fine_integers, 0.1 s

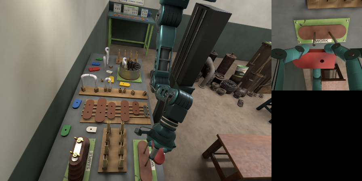R 135 478 175, 1 -1 -100, -53 -85 0, 50, tips 0 -27 153, 23 14 154, -40 23 153. Base. Camera 312 735 699, -15 -76 -64, -99 6 16
13526,47835,17499,30163,-8590,262,5010,0,-2727,15293,2344,1353,15426,-3959,2286,15320,0,0,0

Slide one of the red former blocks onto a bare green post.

12993,48749,17150,30361,-8159,58,3522,0,-2620,15245,2120,1197,15363,-3339,1974,15252,-16,0,3
